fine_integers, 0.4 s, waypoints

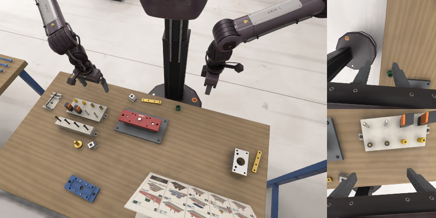R 382 -328 121, 0 0 -100, -14 -99 0, 110. L 340 202 172, 0 0 -100, 99 -14 0, 46. Base. Camera 858 110 857, -48 -11 -87, -17 98 -3
38235,-32821,12150,-31311,2216,38,11000,33972,20236,17217,-23650,-20645,-10,4581,0,0,0

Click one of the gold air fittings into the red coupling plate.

41986,-31642,10825,-31318,2215,37,7000,33986,20241,17210,-23649,-20644,-11,4581,0,0,0
